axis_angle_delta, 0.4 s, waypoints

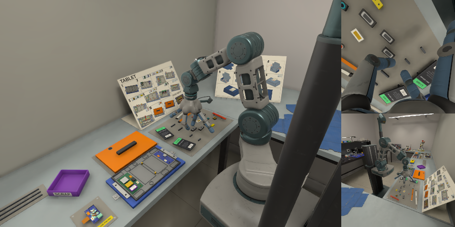R 490 -96 872, 0 1 -100, -22 97 1, 23, tips 0 -21 158, 124 0 138, 0 21 158, -124 0 138. Base. Camera -138 514 1473, 68 -52 -52, -63 -78 -4

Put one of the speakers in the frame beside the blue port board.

position: 1.0 -3.4 -0.9; rotation: -0.79 -0.22 0.58 0.9; thumb: 0.0 0.0 0.0; index: 0.0 0.0 0.0; middle: 0.0 0.0 0.0; ring: 0.0 0.0 -0.1
base: 0.0 0.0 0.0
